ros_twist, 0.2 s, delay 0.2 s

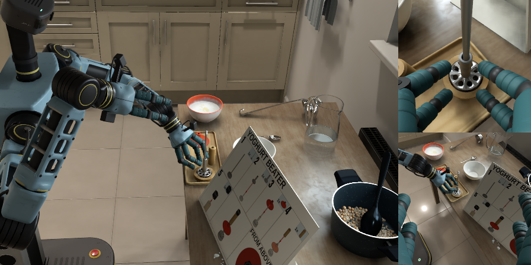R 370 -268 1215, 52 64 -57, 81 -57 11, 112, tips 19 -66 131, 19 66 131, -19 66 131, -19 -66 131. L 544 22 810, 58 -41 -70, -59 -80 -1, 27, tips 19 22 131, 19 -22 131, -19 -22 131, -19 22 131. Base. Camera 403 -1181 1778, 9 81 -58, 100 -9 3

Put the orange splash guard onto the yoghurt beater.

right_twist: {linear: {x: -0.001, y: 0.002, z: 0.001}, angular: {x: 0.00, y: 0.00, z: 0.00}}
right_gripper: {position: 0.112}
right_thumb: {thumb_x: 0.000, thumb_y: 0.000, thumb_z: 0.000}
right_index: {index_x: 0.000, index_y: 0.000, index_z: 0.000}
right_middle: {middle_x: 0.000, middle_y: 0.000, middle_z: 0.000}
right_ring: {ring_x: 0.000, ring_y: 0.000, ring_z: 0.000}
left_twist: {linear: {x: 0.001, y: 0.206, z: 0.024}, angular: {x: -0.06, y: -0.06, z: 0.00}}
left_gripper: {position: 0.031}
left_thumb: {thumb_x: 0.000, thumb_y: 0.000, thumb_z: 0.000}
left_index: {index_x: 0.000, index_y: 0.000, index_z: 0.000}
left_middle: {middle_x: 0.000, middle_y: 0.000, middle_z: 0.000}
left_ring: {ring_x: 0.000, ring_y: 0.000, ring_z: 0.000}
cmd_vel: {linear: {x: 0.000, y: 0.000}, angular: {z: 0.00}}
